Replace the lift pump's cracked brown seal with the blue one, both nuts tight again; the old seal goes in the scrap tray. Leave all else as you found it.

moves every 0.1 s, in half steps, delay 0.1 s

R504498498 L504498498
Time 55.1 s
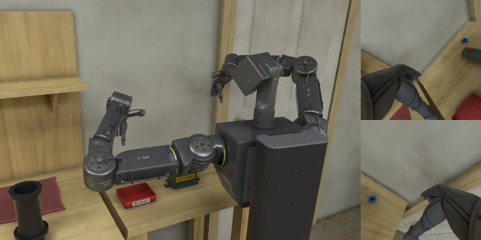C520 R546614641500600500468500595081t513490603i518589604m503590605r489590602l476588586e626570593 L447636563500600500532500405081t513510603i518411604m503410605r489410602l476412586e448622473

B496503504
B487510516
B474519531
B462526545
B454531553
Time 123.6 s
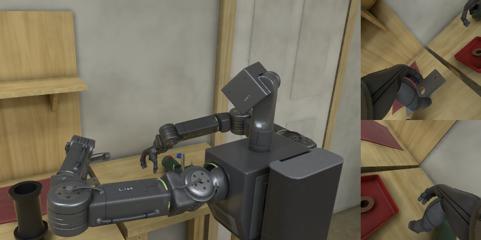C520 R475672575500600500427500568049t513509605i520569605m505570605r492534555l482533547e567617575 L422656510500600500548500412034t513485604i520438605m506438605r491464547l482465543e445615415

R565490636500520500500l500500501
R565496636500520500500l500500501
R565498636500520500500l500500502
R566504635500520500500
R566508635500520500500
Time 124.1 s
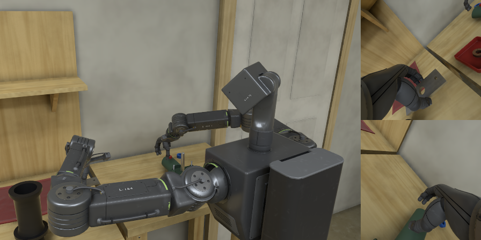C520 R487671603500600499437501578049t513509605i520569605m505570605r492534555l482533549e578617580 L422656510500600500548500412034t513485604i520438605m506438605r491464547l482465543e445615415

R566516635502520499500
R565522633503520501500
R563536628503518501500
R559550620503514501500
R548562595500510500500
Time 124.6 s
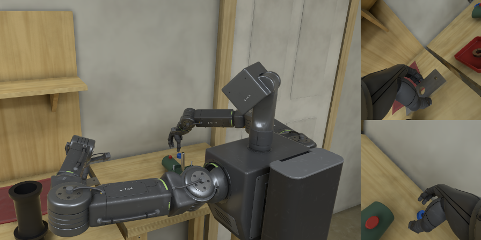C520 R500674631500600499448501586049t513509605i520569605m505570605r492534555l482533550e582621581 L422656510500600500548500412034t513485604i520438605m506438605r491464547l482465543e445615415

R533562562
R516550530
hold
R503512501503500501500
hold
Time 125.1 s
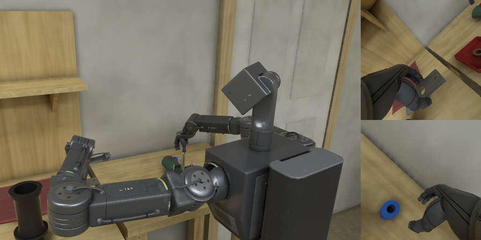C520 R506685644500600499452501588049t513509605i520569605m505570605r492534555l482533550e577628579 L422656510500600500548500412034t513485604i520438605m506438605r491464547l482465543e445615415

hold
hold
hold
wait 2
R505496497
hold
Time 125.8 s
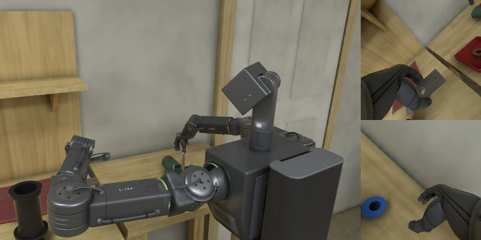C520 R506686644500600500452500588049t513509605i520569605m505570605r492534555l482533550e577628579 L422656510500600500548500412034t513485604i520438605m506438605r491464547l482465543e445615415

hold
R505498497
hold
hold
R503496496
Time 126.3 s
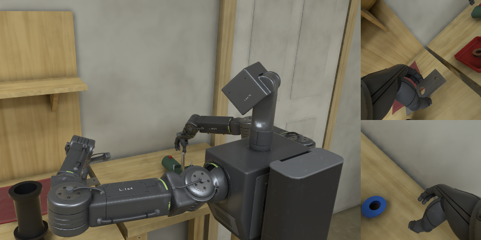C520 R506686644500600500452500588049t513509605i520569605m505570605r492534555l482533550e578628579 L422656510500600500548500412034t513485604i520438605m506438605r491464547l482465543e445615415

R495488487500492500500
R489480474500482500500
R480476461500472500500
R472476451500464500500
R469482446500460500500
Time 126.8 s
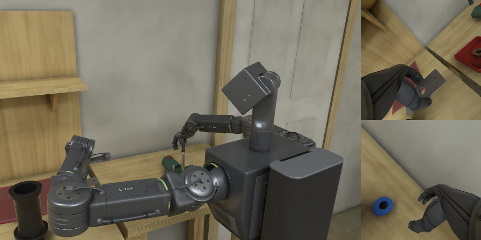C520 R504683640500600500444500583049t513509605i520569605m505570605r492534555l482533550e579627580 L422656510500600500548500412034t513485604i520438605m506438605r491464547l482465543e445615415

R466486443500458500500
R465496442500458500500
R467504445499460503500
R475516457499472503500
R487524471498484501500
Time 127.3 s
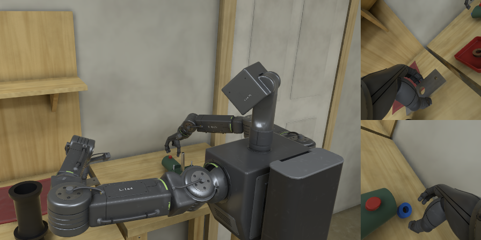C520 R496682629500600500422500563049t513509605i520569605m505570605r492534555l482533550e581626580 L422656510500600500548500412034t513485604i520438605m506438605r491464547l482465543e445615415

R496522484
hold
hold
hold
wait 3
R502510499
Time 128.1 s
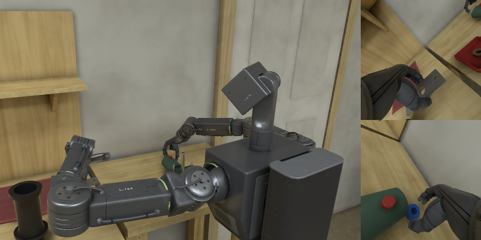C520 R495685626500600500420501560049t513509605i520569605m505570605r492534555l482533550e580628580 L422656510500600500548500412034t513485604i520438605m506438605r491464547l482465543e445615415

R500520500
R500528500
R501526502t500503500i500497500m500497500
R503516501t500505500i500495500m500495500
R502508499i500495500m500495500
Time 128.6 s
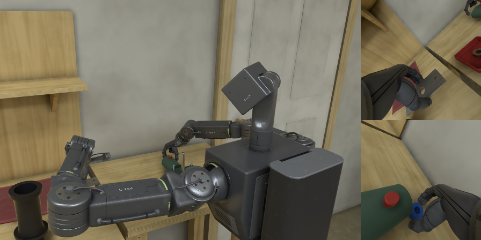C520 R494689627500600499420501560046t513510605i520568605m505569605r492534555l482533550e579631579 L422656510500600500548500412034t513485604i520438605m506438605r491464547l482465543e445615415

R504504498t499504500i500495500m500495500
Rt499504500i500495500m500495500
R504500498t500504500i500495500m500495500
Rt500504500i500495500m500495500
Rt500505500i500495500m500495500
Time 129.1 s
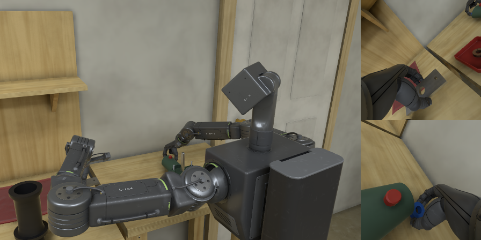C520 R494690627500600500420501560032t512516605i520560606m505561605r492534555l482533550e578631579 L422656510500600500548500412034t513485604i520438605m506438605r491464547l482465543e445615415

Rt500500499i500499500m500495500
Rt500505499i500497499m500498499
Rt501515497i499493498m500495498r500500498l501500498
Rt502520496i499491498m500494497
Rm500493498r500500497
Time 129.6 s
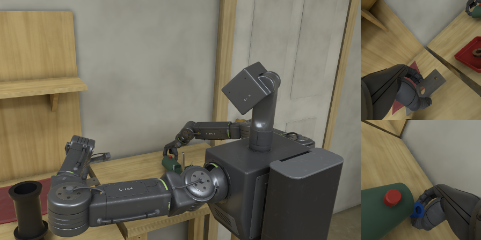C520 R494690627500600500420501560029t512517604i520559605m505558605r492534554l482533549e578631579 L422656510500600500548500412034t513485604i520438605m506438605r491464547l482465543e445615415

R504484498i499490498l501500498
R504460495501502502500r500500498
R506428490501508502500m500492497r500500498l501500498
R509398479501516502500
R515378465500522500500t502518495i498489497r500500498l500500498
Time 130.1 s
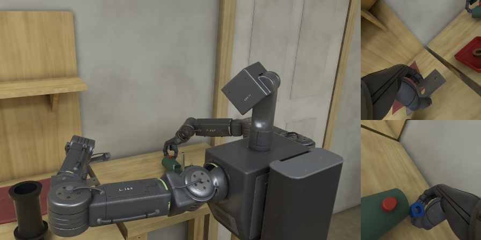C520 R494686626500600500420500561028t513518604i520559606m505558605r492534552l483533547e580629580 L422656510500600499548500412034t513485604i520438605m506438605r491464547l482465543e445615415

R520372449500524500500t502521495i498488497m500491497r500500498l500500498
R525378432500526500500t502523493i498487496m500490496r500500498
R530388416500526500500t502524493m500489496r500501498l500501499
R535402403499526498500l500501499
R538414392497526499500i498487496
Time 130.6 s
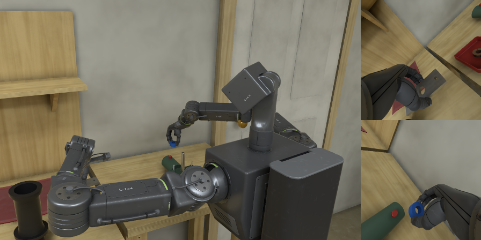C520 R498660614499600501433499574027t513518605i520558605m505557605r492534548l482533544e588615582 L422656510500600500548500412034t513485604i520438605m506438605r491464547l482465543e445615415

R540432382497526499500e526430493
R542452374497526499500e518414486
R542486374499524498500e507404478
R541526384499522498500m499490496r500501499l500501499e491414475
R532554411499518498500e481434476
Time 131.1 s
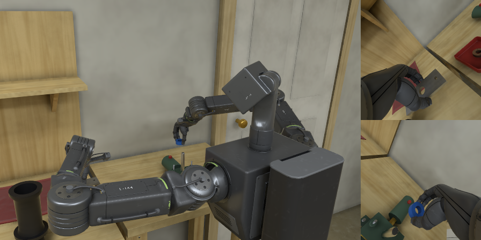C520 R505649590499600501447499585027t513518605i520558605m505557605r492535548l482534544e594600581 L422656510500600500548500412034t513485604i520438605m506438605r491464547l482465543e445614415

R523562445e476462484
R514550475
R509532491 Lt501470491i498515497m499516494
hold
R502510499
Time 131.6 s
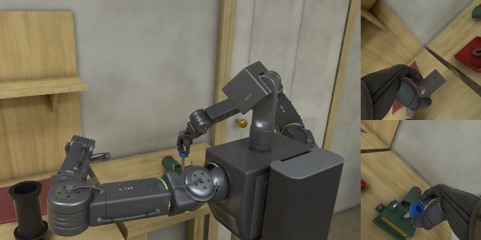C520 R509658581500600501452499588026t512519604i520559605m504557605r492535547l482535543e592591577 L422656510500600500548500412034t513485604i520438605m505438605r491464547l482465543e444614415

hold
hold
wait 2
R503504501503500501500
R501506502505500502500
R501512502
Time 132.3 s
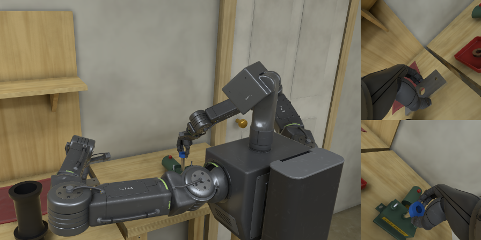C520 R509659581500600501452499588026t512519604i520559605m504557605r492535547l482535543e591592578 L422656510500600500548500412034t512485605i519438606m505438605r491464547l482465543e444614415

R503518501
R503522501
R503524501
R503524501
R503524501
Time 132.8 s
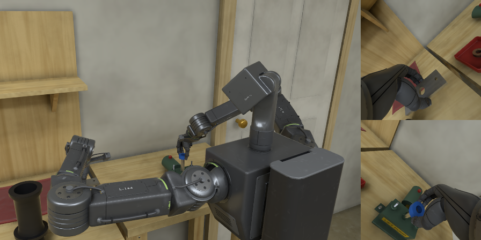C520 R508661581499600503453497588026t512519604i520559605m504557605r492535547l482535543e590593578 L422656510500600500548500412034t512485605i519438606m505438605r491464547l482465543e444614415

hold
hold
R504508500 Lt503470490
hold
hold
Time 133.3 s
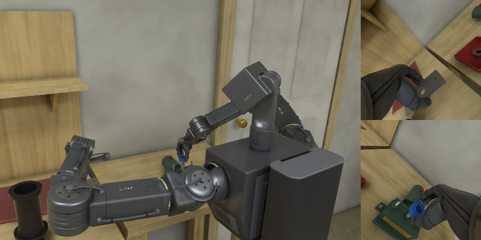C520 R508664581499600503453497588026t512519604i520559605m504557605r492535547l482535543e590594578 L422656510500600500548500412034t512485604i519438606m505438605r491464547l482465543e444614415

hold
R502516499t503529489i498483495m501487495r499501500
R502528499t503531488i498482494
R502542499
R502552499m499486495
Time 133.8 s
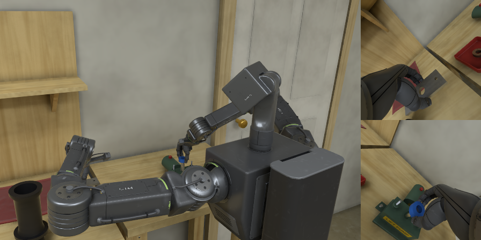C520 R509665581499600503453497588026t512519604i520558605m506557605r491536547l482535543e590595578 L422656510500600500548500412034t512485604i519438606m505438605r491464547l482465543e444614415

R503560501
R504560500
R504554500
R504544500
R504532500
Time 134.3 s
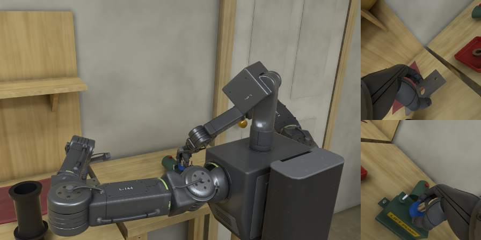C520 R508674581499600503453497588026t511519604i520558605m505557605r491536547l482535543e588600580 L422656510500600500548500412034t512485604i519438606m505438605r491464547l482465543e444614415

Rt506530488
hold
Rt505531488i498483495m500485494
hold
hold
R502506499t502516496i498491498m500492497 L523492517
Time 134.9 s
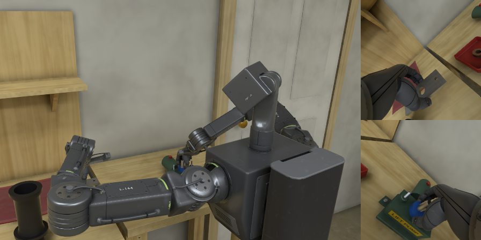C520 R509676581499600503453497588026t511520604i521558605m505557605r491536547l482535543e587601580 L422656510500600500548500412034t512485604i519438606m505438605r491464547l482465543e444614415

R502500499t499500500i499500500m499500500 L546486537
Rt500499500i500501500m500501500 L576480562
R504496498 L597476578
R504478498 L612474588
R506454499t500499500i500501500m500501500 L616474592
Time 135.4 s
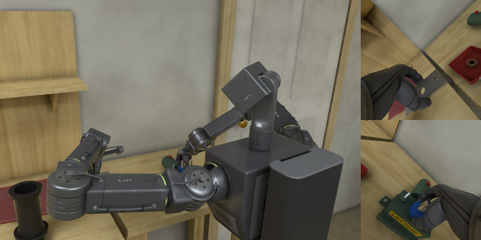C520 R509676581499600503453497588030t511517604i521560605m505559605r491536547l482535543e587601580 L433653520500600499548499412034t513485604i519438606m505438605r491464547l482465543e442609422

R513422500t500496500i500504500m500504500e525452491 L618478592
R529404499 L618478592
R559418496497500499500t501497500i499502500r500498502l500500502 L618480592
R589452494t501500500r500499502l500499503 L619482593
R607500493r500498506l501498505 L620484595
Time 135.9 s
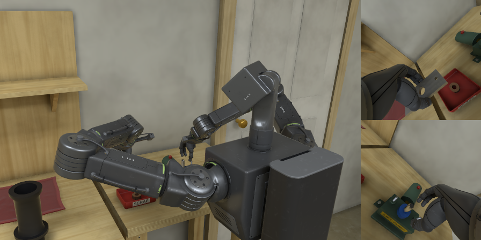C520 R514661581499600502452498588037t511514604i520564605m505563605r491535548l482535544e594593578 L456649539500600499548499412034t513485604i519438606m505438605r491464547l482465543e440597445

R613540495497500499500l500499503 L620488595e540460640
R608568495t501501501r500500503l500500503 L619492593e552464638
R600584493r500500502l500500501 L617496594e562470635
R591590493497500499500l500500501 L616500592e567484632
R581590491r500500502l500500501 L615504593e574492628
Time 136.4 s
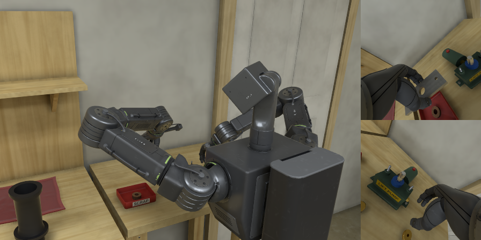C520 R535671581499600501452499588036t512515605i520564605m505563605r491534554l482533548e613598579 L480648559500600499548499412034t513485604i519438606m505438605r491464547l482465543e448589473

R560576493 L614514592e580504623
R540560495499500498500l501500501 L610526589e586514615
R519536497 L601548580e583530606
L586566570e575542591
L559572548
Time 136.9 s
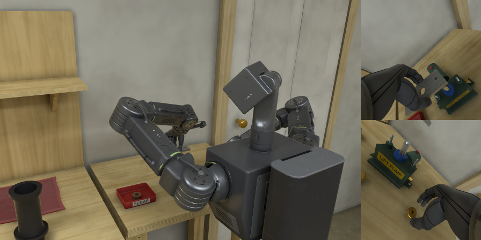C520 R545684580500600500452500588036t513515605i520564605m505563605r491534555l482533550e622607579 L503653577500600499548499412034t513485604i519438606m505438605r491464547l482465543e465589498

L532564526
L511542508
hold
R500498496
hold
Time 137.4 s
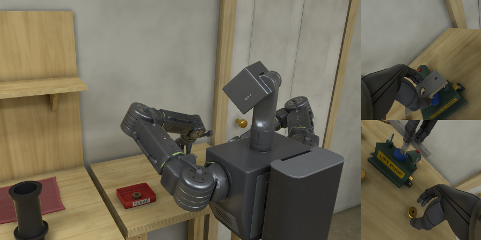C520 R545684580500600500452500588036t513515605i520564605m505563605r491534555l482533550e622607580 L509664582500600499548500412034t513485604i519438606m505438605r491464547l482465543e472596507

L498498496
hold
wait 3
R498498496 L498496496
R496498497 L495498494
hold
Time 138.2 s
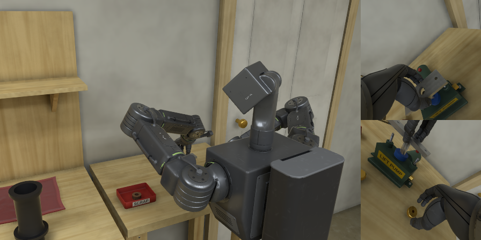C520 R545684580500600500452500588036t513515605i520564605m505563605r491534555l482533550e622607580 L509664582500600499548500412034t513485604i519438606m505438605r491464547l482465543e471596507

hold
hold
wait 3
L502498495
L502502495
L502508495
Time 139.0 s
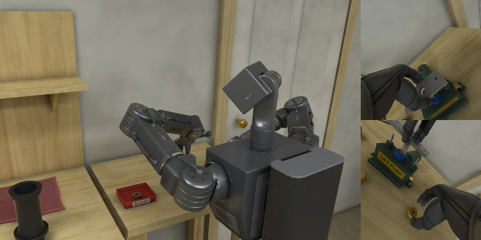C520 R545684580500600500452500588036t513515605i520564605m505563605r491534555l482533550e622607580 L508664582500600499548500412034t513485604i519438606m505438605r491464547l482465543e471596507

L500512496
L501512497t504470490i499515496
L501512497
L501512497
L501512497
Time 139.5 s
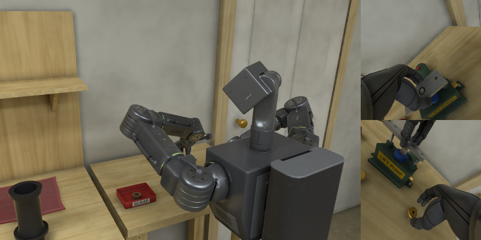C520 R545684580500600500452500588036t513515605i520564605m505563605r491534555l482533550e622607580 L508667582500600499548500412034t514485604i519438606m505438605r491464547l482465543e471598507

L501512497
L501510497
L500512496
L500512496
L500512496
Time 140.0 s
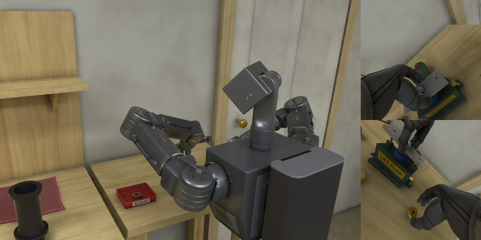C520 R545684580500600500452500588036t513515605i520564605m505563605r491534555l482533550e622607580 L508669582500600499548500412034t514485604i519438606m505438605r491464547l482465543e471600508

L499512498
L498512496
L498512496e501504502
L500512496e501504502
L501512497e505504504
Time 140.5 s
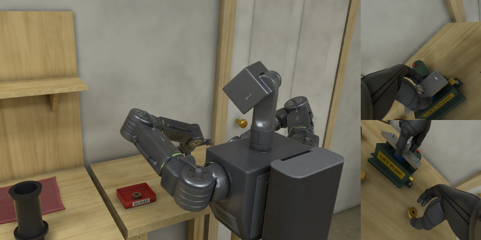C520 R545684580500600500452500588036t513515605i520564605m505563605r491534555l482533550e622607580 L508673582500600499548500412034t514485604i520438606m505438605r491464547l482465543e471601509

L501510497t502470490
L501508497
hold
hold
L499498498
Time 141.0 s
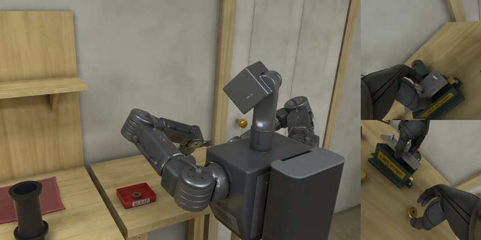C520 R545684580500600500452500588036t513515605i520564605m505563605r491534555l482533550e622607580 L508674582500600500548500412034t513485604i519438605m505438605r491464547l482465543e471602509

hold
hold
hold
hold
hold
R500510496 L500498496t501484497i499508499m500508498
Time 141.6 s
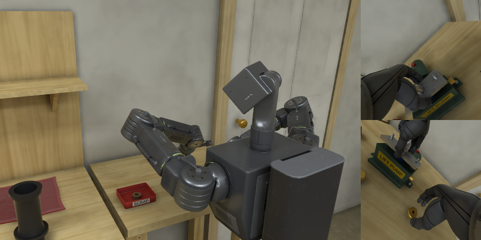C520 R545684580500600500452500588036t513515605i520564605m505563605r491534555l482533550e622607580 L508674582500600499548500412034t513485604i519438605m505438605r491464547l482465543e471602509

R498522496 L500496496t499500500i500501500m500501500
R498530496 Lt500501500i500499500m500499500
R498528496t500504500i500497500m500498500 L500492496t500501500i500499500m500499500
R500518496t500506500i500495500m500495500 L496472493t500501500i500498500m500498500
R500510496i500495500 L488448486t500502500i500497500m500497500
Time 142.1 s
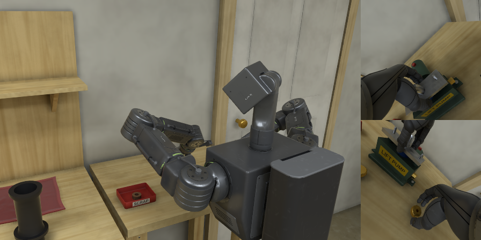C520 R545689580500600500452500588033t513517605i520562605m505562605r491534555l482533550e620609580 L508673582500600499548500412039t513488605i520436606m505436606r491464547l482465543e471601509

Rt500505500i500495500m500495500 L462430466t500507500i500492500m500492500r500500502l500500501
Rt500505500i500495500m500495500 L434426442t500507500i500492500m500492500r500501503l500502504e438452429
Rt500505500i500495500m500495500 L407438422t500505500r500502506e421456406
Rt500500499i500499500m500495500 L393450412r500501503l500501502e415464391
Rt500503499i500498500m501500500 L387466406500502500500l501500501e415480382
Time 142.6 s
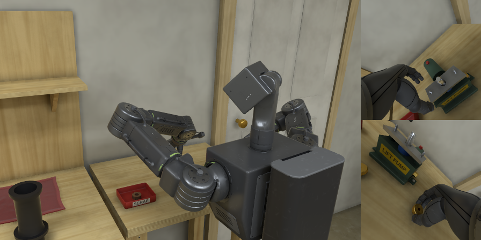C520 R545690580500600500452500588021t512522605i520556606m505555605r491534555l482533550e620610581 L498661573500600500548500412054t513494605i520428606m506428606r491466551l482467547e463594499

Rt501511498i499495499m500498499r500500499 L384474405t500499500r500500502l501500501e420490375
Rt502518496i499492498m500495498r500500497l500500498 L383482403t500499500e427502369
Rt501515496i499493498 L383486403l500500501e435510364
Ri499491497m500493497 L385490402r500500502l500500501e445518362
Rt501514495r500500498l501500498 L385494402l500500501e455526359
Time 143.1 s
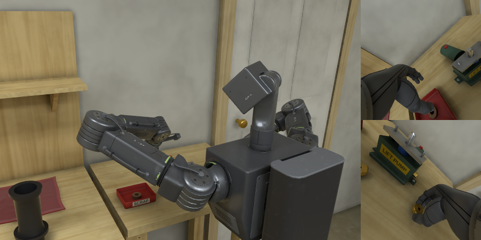C520 R545690580500600500452500588019t513524605i520556606m505555605r491534553l482533548e620610581 L474656554500600501547501412054t513494605i520427606m505427606r491466553l482467548e447592474

Rr500500498 L385496402r500500502l500500501e465530356
Rt502516496r500500498l501501498 L383498403l500500501
Rt502516496r500500498l500500498 L383498403
Rm500493498r500500498l500500498 L386500404l501500501
Rt502517495r500501498l500500498 L386502404500500500500
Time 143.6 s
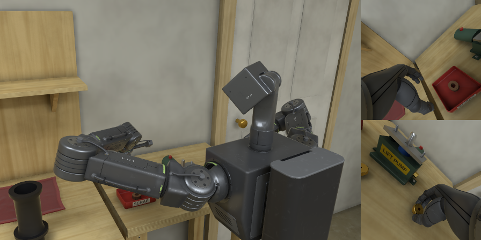C520 R545690580500600500452500588019t512524605i520555605m505554605r492534551l482534545e620610581 L453655537500600501547500412054t513494605i520427606m505427606r492466556l482467549e440599444

Ri498491498r500501498 L386502404
Rm499492497l500501499 L387504406
Rt503518494r500501499 L391504408
Ri499490497r500501499 L410504423
L434504442
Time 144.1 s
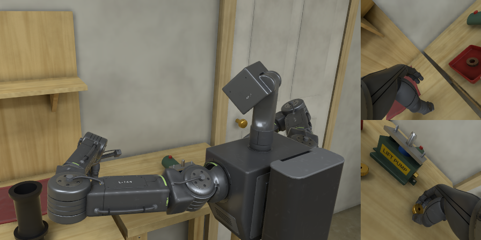C520 R544690579500600500452500588018t513524605i520556606m505554605r492535548l482535543e620610581 L428656516501600501547501412054t513494605i520427606m505427606r492466556l482467550e442611421

L462502466
Rr500501499
Rt502518494
Ri498489497m500491496
Rt502519494
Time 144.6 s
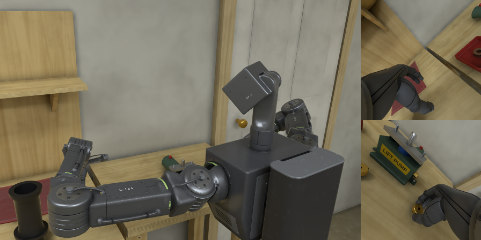C520 R544690580500600500452500588018t513524605i521556606m504554605r492536547l482535543e620610581 L421657510500600501547500412054t513494605i520427606m505427606r492466556l482467550e445615415

hold
hold
hold
R504500500 L505498502
hold
R504500500 L505498502
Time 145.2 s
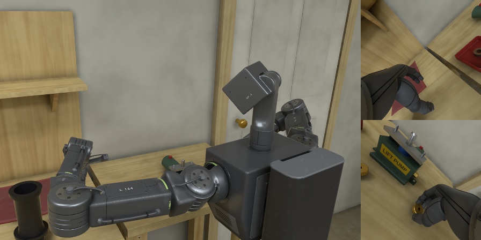C520 R545690580500600500452500588018t513524605i520556606m504554605r492536547l482535543e620610581 L421657510500600500547500412054t513494605i520427606m505427606r492466556l482467550e444615415

hold
hold
hold
R494476501500504500500
R484452504500508500500
R466418509500516500500
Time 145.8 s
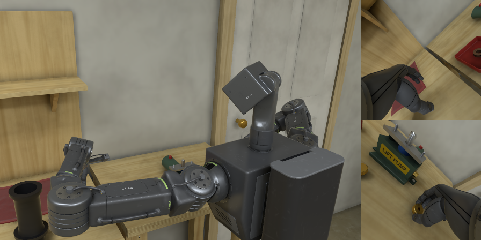C520 R545689580500600500453500588018t513524605i520556606m504554605r492536547l482535543e620610581 L421657510500600500547500412054t513494605i520427606m505427606r492466556l482467550e444615415

R452396512500524500500
R438384515500530500500e431418493
R431380516500532500500e417388480
R423384518500532500500e405382469 L502498499
R417396519500532500500e397388459
